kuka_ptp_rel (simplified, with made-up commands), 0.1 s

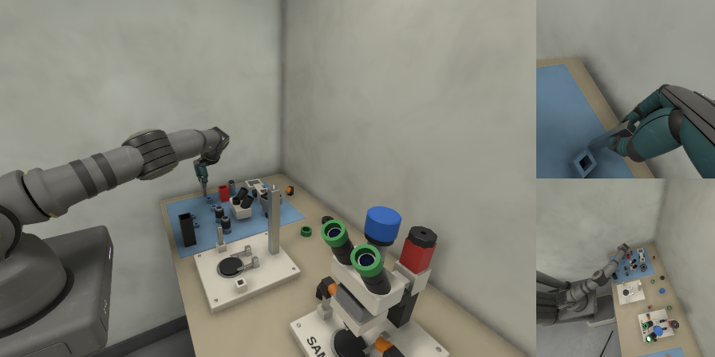R joints -11 79 62 51 -28 56 -66, 466 408 859, 0 0 -100, -29 96 0, 1, tips 13 29 104, 13 49 105, 6 37 55. Torso joints 551. Base. Camera 304 -458 1284, 40 80 -44, 89 -45 -1

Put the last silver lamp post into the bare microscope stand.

PTP_REL {A1 0.60, A2 -2.03, A3 0.54, A4 0.24, A5 0.62, A6 1.66, A7 0.66}
GRIP(0.2)
